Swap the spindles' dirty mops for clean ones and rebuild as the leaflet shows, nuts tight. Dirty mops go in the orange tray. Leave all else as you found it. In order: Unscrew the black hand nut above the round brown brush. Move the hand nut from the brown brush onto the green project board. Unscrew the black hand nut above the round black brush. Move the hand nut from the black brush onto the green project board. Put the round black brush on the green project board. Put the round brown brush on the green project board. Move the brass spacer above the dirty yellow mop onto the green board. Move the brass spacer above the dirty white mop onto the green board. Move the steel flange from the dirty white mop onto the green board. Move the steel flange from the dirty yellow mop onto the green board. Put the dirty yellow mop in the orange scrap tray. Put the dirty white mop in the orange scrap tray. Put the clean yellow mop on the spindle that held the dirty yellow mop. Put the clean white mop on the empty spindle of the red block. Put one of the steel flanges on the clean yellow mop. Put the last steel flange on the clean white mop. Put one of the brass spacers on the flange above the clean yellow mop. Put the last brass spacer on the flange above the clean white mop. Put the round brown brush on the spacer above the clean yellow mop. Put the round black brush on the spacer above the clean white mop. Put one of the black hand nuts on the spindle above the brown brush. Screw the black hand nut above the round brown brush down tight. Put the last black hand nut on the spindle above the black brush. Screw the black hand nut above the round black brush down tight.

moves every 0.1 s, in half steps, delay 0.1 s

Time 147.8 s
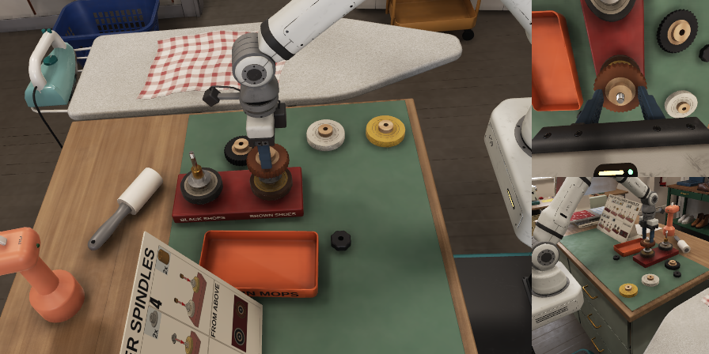C549 R481688424500600500505500600052e560581427

hold
R500500500500500500460
R500500500500500500466
R500494500
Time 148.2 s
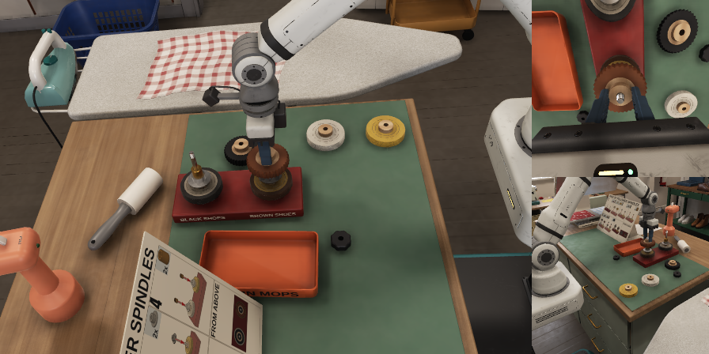C549 R481688424500600500505500600033e560581427

R500472500
R503444500
R506420500
R511414498
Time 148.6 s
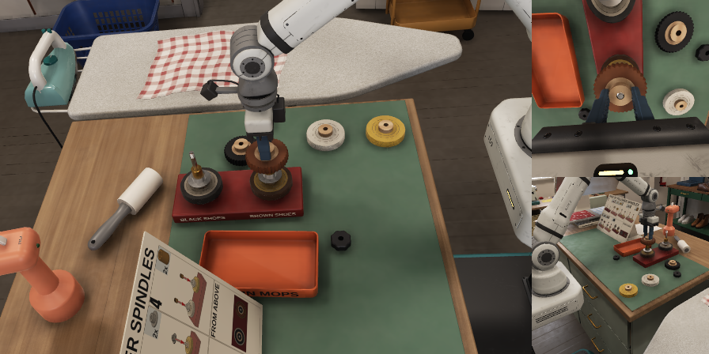C549 R481683424500600500505500600033e562579427

R539438489
R569470481
R595498477
R601520474
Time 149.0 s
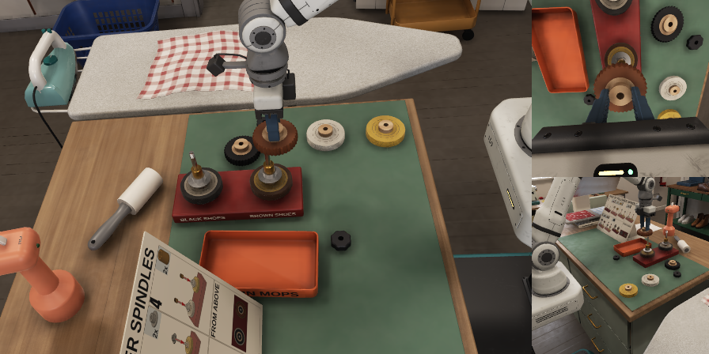C549 R488670422500600500505500600033e572572426

R588552478
R566580484
R544602490
R530610492
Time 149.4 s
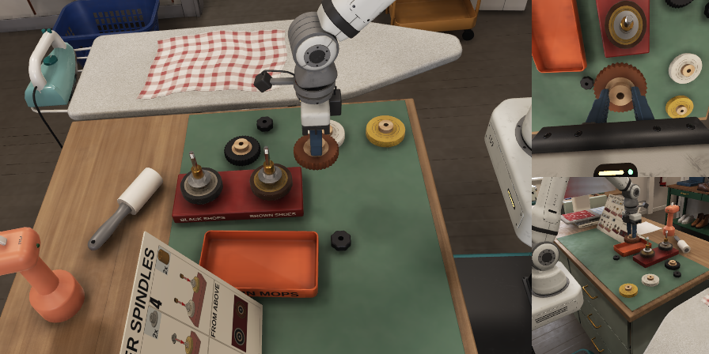C549 R506680418500600500505500600033e581567425

R522608494
R514602495
R507590499
R503578500
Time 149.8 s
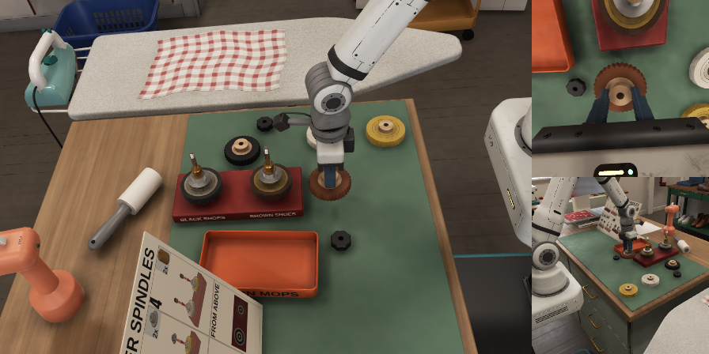C549 R511703416500600500505500600033e571573423

R500556500
R501536499
R501516499
hold
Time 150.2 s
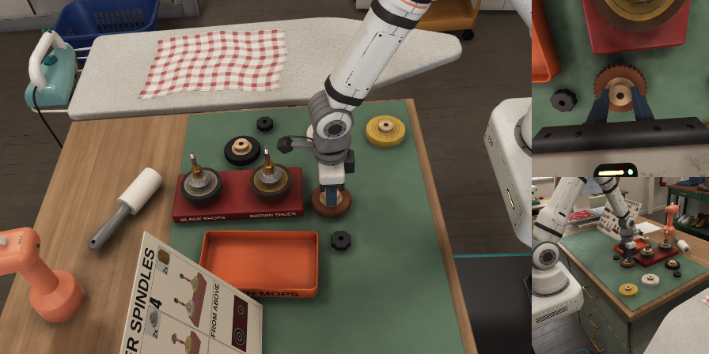C549 R512715416500600500505500600033e562579422

hold
R500500500500500500510
hold
R500498500
